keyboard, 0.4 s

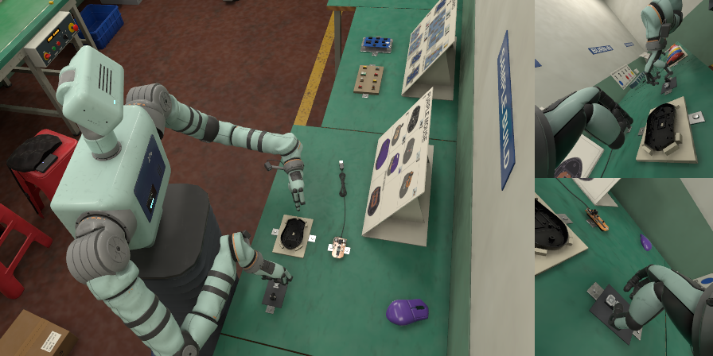R -128 1208 602, 0 100 -1, 96 0 -27, 15, tips 14 20 90, 14 59 91, 5 37 63. L -52 1160 825, 3 83 -55, -25 54 80, 0, tips 18 -38 67, 14 -40 105, 5 -36 62. Base. Camera 1238, -10 77 63, 99 13 0

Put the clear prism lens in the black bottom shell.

R> f18 w3 x1
